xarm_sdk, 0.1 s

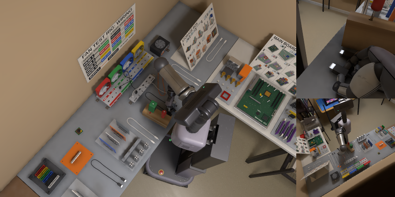R 140 -232 799, -53 26 -81, 43 90 0, 4, tips 16 26 91, 15 50 92, 5 36 55, -8 34 50. Base. Camera 221 376 2443, 7 -36 -93, -95 -30 5
arm.set_servo_cartesian([139.7, -231.7, 798.8, 179.7, -36.1, 154.6])
arm.set_gripper_position(45)
arm.move_thumb(15.6, 26.5, 90.7)
arm.move_index(15.0, 50.4, 92.1)
arm.move_middle(5.1, 36.3, 55.2)
arm.move_ring(-8.2, 34.0, 49.9)
base.move(0.0, 0.0, 0.0)

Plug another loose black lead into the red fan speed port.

arm.set_servo_cartesian([139.7, -231.5, 797.6, 179.8, -36.1, 154.5])
arm.set_gripper_position(0)
arm.move_thumb(17.5, 46.5, 78.2)
arm.move_index(19.5, 30.4, 78.1)
arm.move_middle(5.1, 36.3, 54.0)
arm.move_ring(-8.2, 34.5, 48.5)
base.move(0.0, -0.1, 0.0)
